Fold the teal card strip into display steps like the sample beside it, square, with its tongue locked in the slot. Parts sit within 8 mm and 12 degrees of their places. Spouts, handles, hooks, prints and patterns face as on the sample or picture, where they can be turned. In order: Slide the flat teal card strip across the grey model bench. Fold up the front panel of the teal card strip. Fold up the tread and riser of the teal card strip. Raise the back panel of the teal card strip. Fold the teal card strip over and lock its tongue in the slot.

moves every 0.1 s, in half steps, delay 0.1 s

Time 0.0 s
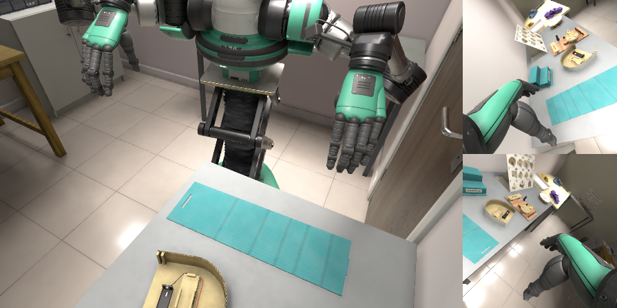C543 R439576393500600500469500405096t515488623i521606624m504606625r487607622l472604602e388559470 L551586353499600500530500595096t515512623i521394624m504394625r488393622l472396602e611588420

hold
R500492502 L500492502
R500476502e504492498 L500476502e496482502
R502460502498500500500e508480499 L500460502498500500500e497466506
R502458502e508470503 L500456502e497460508
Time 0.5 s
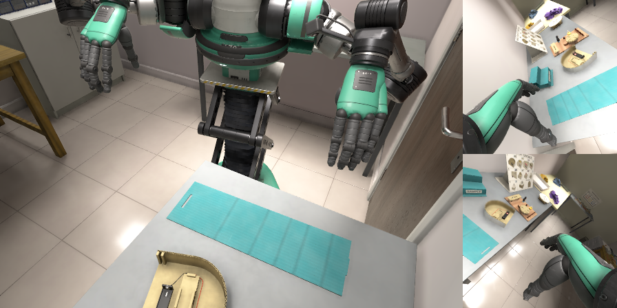C543 R439572393500600500469500405096t515488623i521606624m504606625r487607622l472604602e388559469 L551582353499600500530501595096t515512623i521394624m504394625r488393622l472396602e611587420

R500474502e506478501 L500474502e494474504
R498490498502500500500 L500492498502500500500
R498502496
R500504496
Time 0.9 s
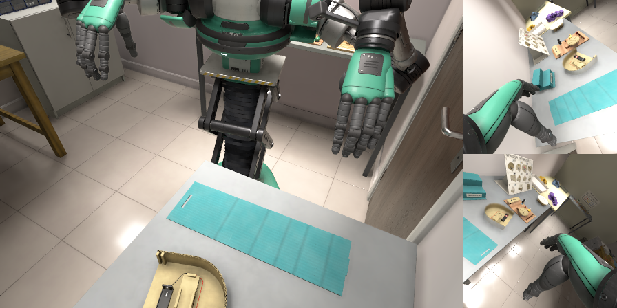C543 R439567393500600500469500405096t515488623i521606624m504606625r487607622l472604602e390554470 L551578353499600500530501595096t515512623i521394624m504394625r488393622l472396602e610581421

hold
hold
L500498502
L500500494
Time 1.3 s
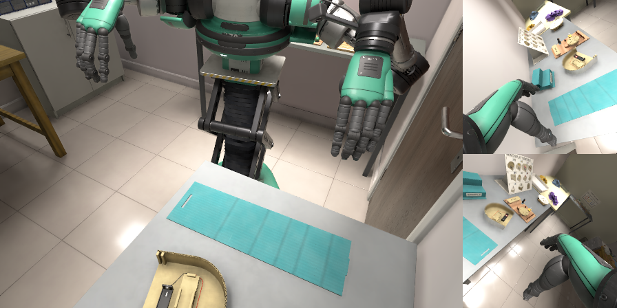C543 R440568393500600500469500405096t515488623i521606624m504606625r487607622l472604602e390554469 L551578353499600500530500595096t515512623i521394624m504394625r488393622l472396602e610581421

L496506476500498504500
L490516455501498508500e471522484
L484530433501496510500e452534476
L477546416501496510500e438540473
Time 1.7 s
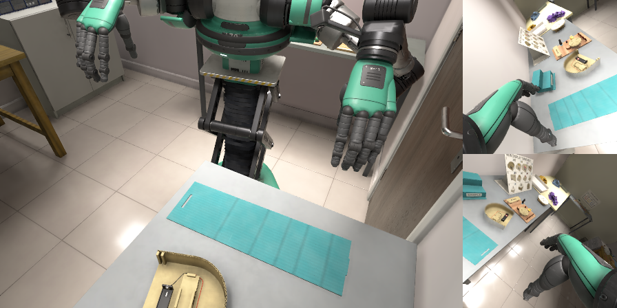C543 R440568393500600500469500405096t515488623i521606624m504606625r487607622l472604602e390554469 L550580346495600500529501596096t515512623i521394624m504394625r488393622l472396602e607583419

L466566408503496510500e423540470
L453584412504496506500e413540471
L441598421506498501500e407536474
L431604438508502497500e404530478
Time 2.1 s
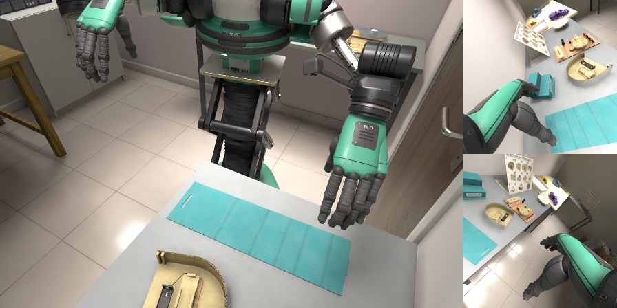C543 R440568393500600500469500405096t515488623i521606624m504606625r487607622l472604602e390554469 L542595327489599504526499596096t515512623i521394624m504394625r488393622l472396602e591591412

L426602456507506493500e408524486
L427592472505508492500e419518491
L439576485505508492500e435512495
L455552496503506492500e456508498
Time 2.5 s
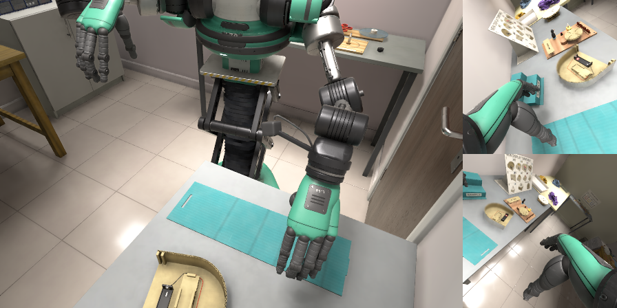C543 R439568393500600500469500405096t515488623i521606624m504606625r487607622l472604602e390554469 L527616319494599511531491595096t515512623i521394624m504394625r488393622l472396602e572596408

L476526500e478504500
L492508501
hold
hold
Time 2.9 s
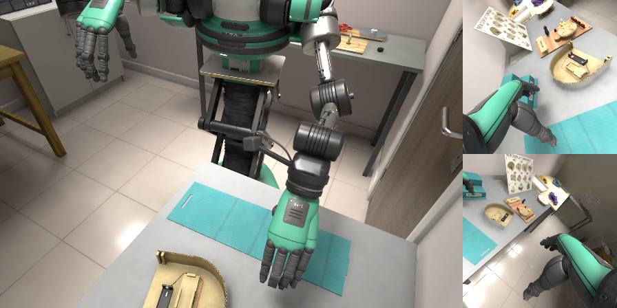C543 R440568393500600500469500405096t515488623i521606624m504606625r487607622l472604602e390554469 L522621318497599512532489594096t515512623i521394624m504394625r488393622l472396602e566597408

hold
B499501499
B494506497
B486515493
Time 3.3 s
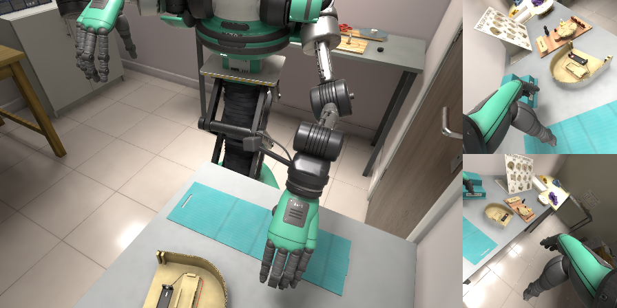C543 R439568393500600500469500405096t515488623i521606624m504606625r487607622l472604602e390554470 L522621318497599512532489594096t515512623i521394624m504394625r488393622l472396602e566597408

B478523489
B472529485
B468534483
B466536482
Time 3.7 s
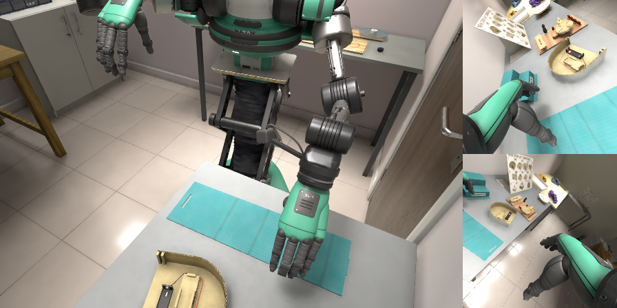C543 R449568402500600500466500406096t515488623i521606624m504606625r487607622l472604602e400554478 L529621324497599512536490593096t515512623i521394624m504394625r488393622l472396602e574597412

B467535483
B470531485
B475526487
B482519490
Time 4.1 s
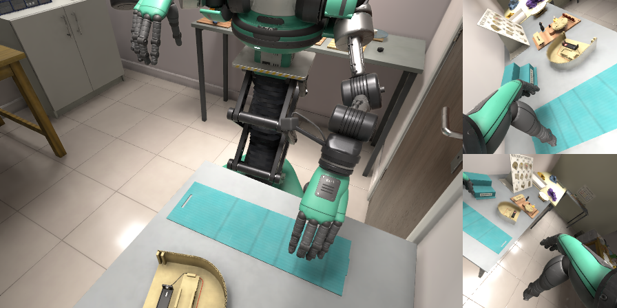C543 R463567414500600500461500408096t515488623i521606624m504606625r487607622l472604602e417554493 L539621332497599512540490591096t515512623i521394624m504394625r488393622l472396602e588597417

B490511494
hold
hold
hold
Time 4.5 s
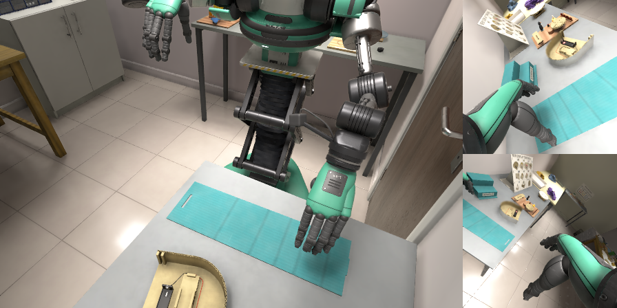C543 R467567417500600500460500409096t515488623i521606624m504606625r487607622l472604602e424554498 L541621334498599512541490590096t515512623i521394624m504394625r488393622l472396602e593597419

hold
hold
hold
L500500500
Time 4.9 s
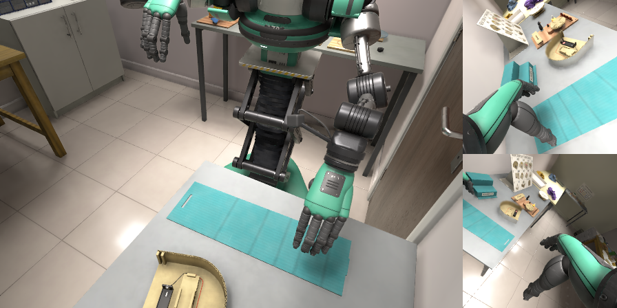C543 R466567417500600500460500409096t515488623i521606624m504606625r487607622l472604602e424554498 L541621334498599512541490590096t515512623i521394624m504394625r488393622l472396602e593597419

hold
hold
hold
hold
R504500500500500498500
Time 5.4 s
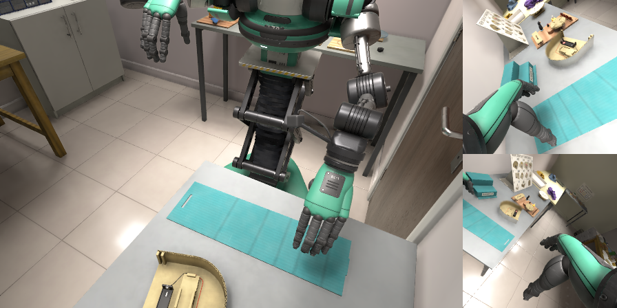C543 R466568417500600500460500409096t515488623i521606624m504606625r487607622l472604602e424554498 L541621334498599512541490590096t515512623i521394624m504394625r488393622l472396602e593597419

R508502495498502494500
R513506491497504488500
R519508488497506482500
R525510486496508478500e502504496
